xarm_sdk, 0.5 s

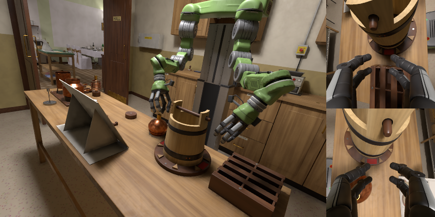R 566 63 182, 26 45 -85, 96 -1 28, 43, tips 18 -30 147, 18 29 147, -18 29 147, -18 -29 147. L 566 395 189, 25 -41 -88, -96 1 -27, 43, tips 18 30 147, 18 -29 147, -18 -29 147, -18 29 147. Base. Camera 1152 587 484, -71 -62 -35, -68 72 11
right.set_servo_cartesian([565.8, 62.6, 182.4, 161.7, -25.8, 97.5])
right.set_gripper_position(292)
right.move_thumb(18.3, -30.2, 147.0)
right.move_index(18.4, 29.1, 146.7)
right.move_middle(-18.4, 28.8, 146.6)
right.move_ring(-18.4, -29.3, 147.1)
left.set_servo_cartesian([566.1, 394.6, 188.7, -162.7, -22.9, -97.5])
left.set_gripper_position(288)
left.move_thumb(18.5, 29.8, 146.9)
left.move_index(18.4, -28.9, 147.2)
left.move_middle(-18.4, -28.8, 147.0)
left.move_ring(-18.4, 28.9, 146.7)
base.move(0.0, 0.0, 0.0)

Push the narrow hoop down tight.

right.set_servo_cartesian([544.8, 3.8, 259.1, 149.3, -18.1, 100.0])
right.set_gripper_position(465)
right.move_thumb(18.3, -42.6, 146.9)
right.move_index(18.4, 42.7, 146.6)
right.move_middle(-18.4, 42.3, 146.5)
right.move_ring(-18.4, -42.8, 147.0)
left.set_servo_cartesian([544.4, 454.8, 261.2, -149.5, -17.3, -99.7])
left.set_gripper_position(464)
left.move_thumb(18.4, 42.5, 146.8)
left.move_index(18.4, -42.5, 147.1)
left.move_middle(-18.4, -42.3, 146.9)
left.move_ring(-18.4, 42.4, 146.6)
